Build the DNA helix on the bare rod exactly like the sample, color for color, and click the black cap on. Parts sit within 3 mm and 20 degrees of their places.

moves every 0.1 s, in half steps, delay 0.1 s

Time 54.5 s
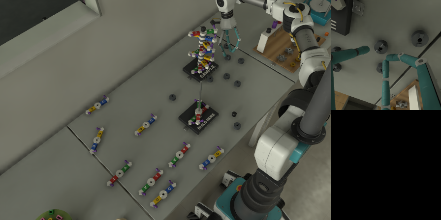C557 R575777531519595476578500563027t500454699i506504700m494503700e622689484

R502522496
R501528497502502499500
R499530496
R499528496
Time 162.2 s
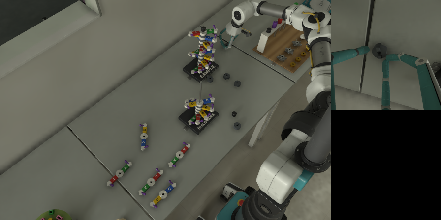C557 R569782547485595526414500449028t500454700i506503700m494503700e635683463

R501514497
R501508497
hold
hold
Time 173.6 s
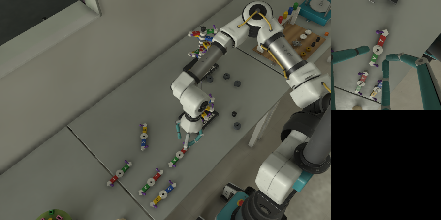C557 R507765382492599492568499426028t500453699i506503700m494503699e571660451

R478562479503486501500e460536484
R489544488e475524488
R494528495501496502500
R497516495
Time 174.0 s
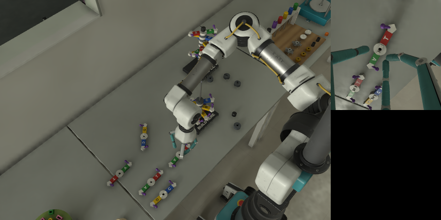C557 R504776379493599492573500432028t500453699i506503700m494503699e561667447

R498508497500498500500
hold
hold
hold
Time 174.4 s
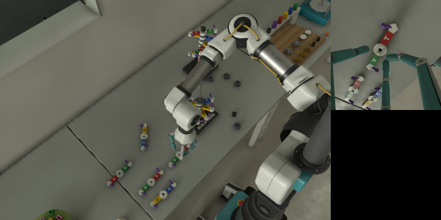C557 R503778379493599492574500432028t500453699i506503700m494503699e560669446

R502506499
R503512498
R503522498
R502528496
R501530497
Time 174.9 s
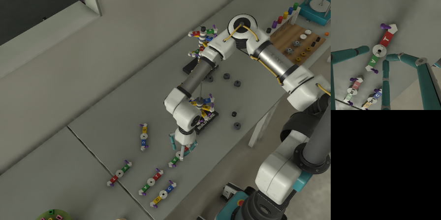C557 R504779379493599492574500432028t500453699i506503700m494503699e560670446

R501528497
R501522497
R501516497
R501510497
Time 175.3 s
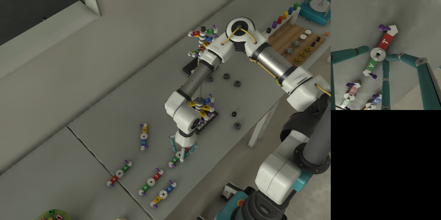C557 R504784379493599492574500432028t500453699i506503700m494503699e559673446

hold
hold
hold
hold
Rt500511500
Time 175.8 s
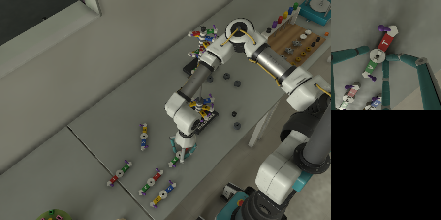C557 R504786379493599492574500432028t500453699i506503700m494503699e559674446

hold
hold
Rt500506500
Rt500508500i499499500m501498500
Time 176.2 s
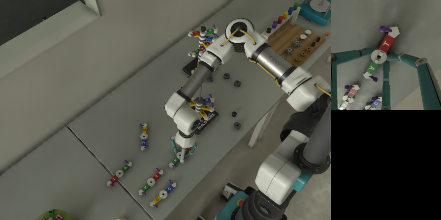C557 R504786379493599492574500432023t500462700i506504700m494504700e559674446

Rt500509500i498498500m501496500
Rt500510499i498496499m502494500
Rt500509498i497494498m503492498
Rt500509497i497493497m504490497
hold
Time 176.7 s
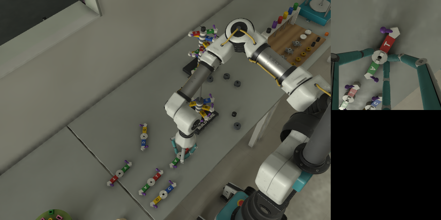C557 R504785379493599492574500432021t500465700i506505700m494505701e559674446

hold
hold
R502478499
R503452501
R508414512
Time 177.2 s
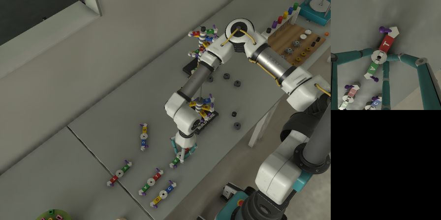C557 R504785379493599492574500432021t500464699i506503699m494504700e559673446

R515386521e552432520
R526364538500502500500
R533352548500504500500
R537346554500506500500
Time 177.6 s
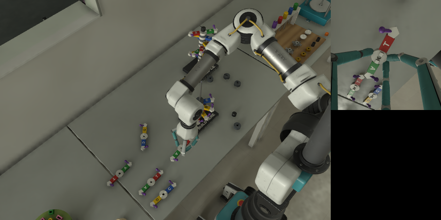C557 R506769382493599492573500432021t500464699i506503699m494504700e566664449

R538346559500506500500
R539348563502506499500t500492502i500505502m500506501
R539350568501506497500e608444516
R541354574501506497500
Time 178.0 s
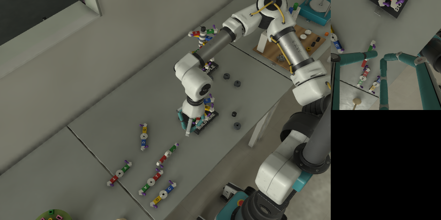C557 R512745392492599493571501430014t500471698i505500699m495498699e583653454

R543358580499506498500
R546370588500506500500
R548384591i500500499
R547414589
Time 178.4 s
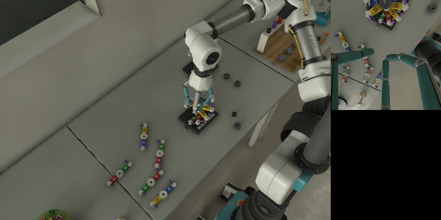C557 R518722405492599493569500427020t500465700i506504700m494503700e600646456

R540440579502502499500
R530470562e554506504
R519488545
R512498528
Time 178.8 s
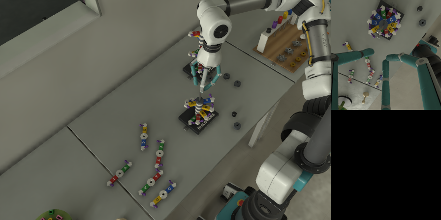C557 R525711419491599493568500426020t500465700i506504699m494503700e613646457

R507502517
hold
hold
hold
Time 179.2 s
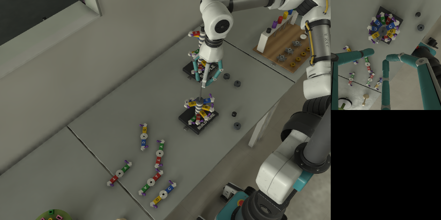C557 R527711423492599493568500426020t500465700i506504699m494503700e616646457

hold
R497480492502498499500t500509500i517509500m483510499
R491464484502494499500t500506500i519511500m481511499
R477452463503490498500t500504500m485509500
R461458439505486497500
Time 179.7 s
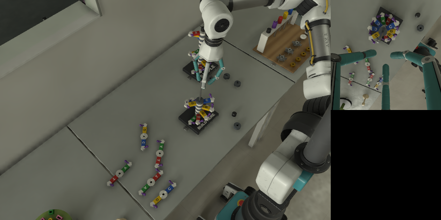C557 R527709423492599493568500427036t500471700i520511699m481511699e615645457

R440482415505482494500
R424512397507476493500e378470467
R417546390507472493500e366482464
R416572392510468493500
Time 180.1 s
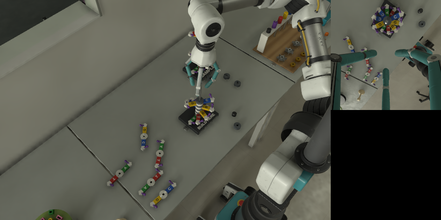C557 R519706412496600496575500434045t500471700i525515699m475514700e601640453

R422594403510468493500
R426612417511466495500
R431624431511466495500
R438630441511466495500
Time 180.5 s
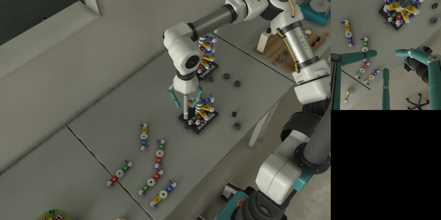C557 R506719396501600501585500448045t500471700i525515699m475514700e578640446

R439634450509466496500e395556460
R441638456511468498500
R438640460511470498500
R439640464511472498500
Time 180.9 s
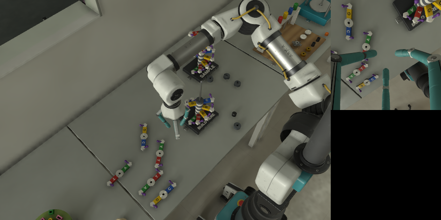C557 R496741389503600507594499465045t500471700i525515699m475514700e560649439

R442634469509476499500
R449624475507480500500
R460608481
R474588486
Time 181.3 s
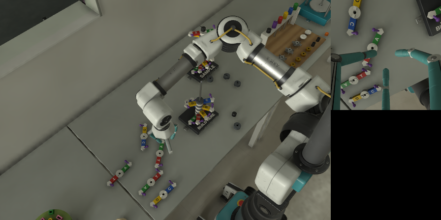C557 R486763384504599513598499478045t500471700i525515699m475514700e545661431

R485564493
R492544496
R498528497
R498516497
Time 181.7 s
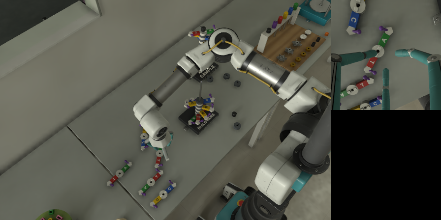C557 R483775383503599514598499481045t500471700i525515699m475514700e541668428

hold
hold
R501500497
hold
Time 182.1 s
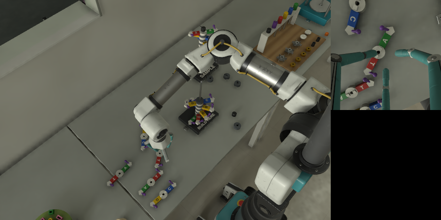C557 R482777383503599514598500481045t500471700i525515699m475514700e540670428

hold
Rt500484500i490494501m510494501
hold
Rt500487500i490494501m511494501
Ri488493499m512493499
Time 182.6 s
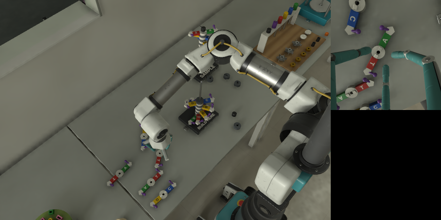C557 R482778383503599514598500481041t500456700i516509700m484509701e540670428

Rt500498500
Rm505497499
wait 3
R502504499
R500512500
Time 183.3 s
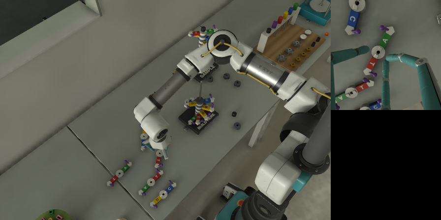C557 R482778383503599514598500481028t500453700i506503700m494503700e540670428

R500522500500498500500
R499528498
R501530497
R501528497
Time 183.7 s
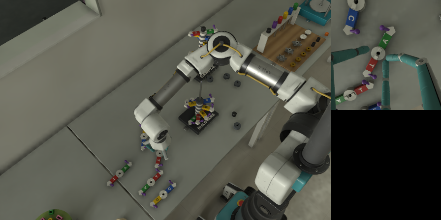C557 R482780383503599514598500481028t500453700i506503700m494503700e540672428

R501522497
R501516497
hold
R501504497
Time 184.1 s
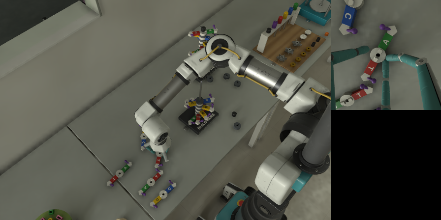C557 R482785383503599514598500482028t500453700i506503700m494503700e539674428

hold
hold
hold
Rt500511500
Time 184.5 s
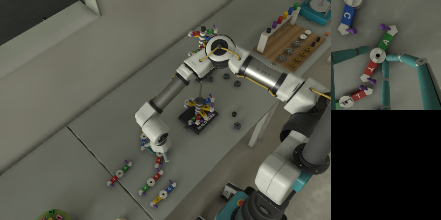C557 R482785383503599514598500482028t500453700i506503700m494503700e539675428

hold
hold
Rt500506499m501499499
Rt500507499i499498500m501498499
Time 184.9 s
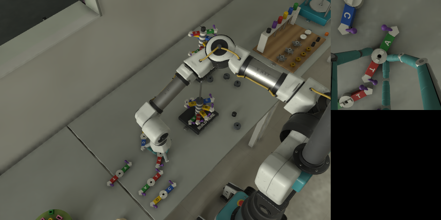C557 R482785383503599514598500482023t500462700i506504700m494504700e539675428

Rt500509499i499497500m502497499
Rt500510499i498495499m503495498
Ri497494498m503494498
Rt500510498i497492497m503492497
hold
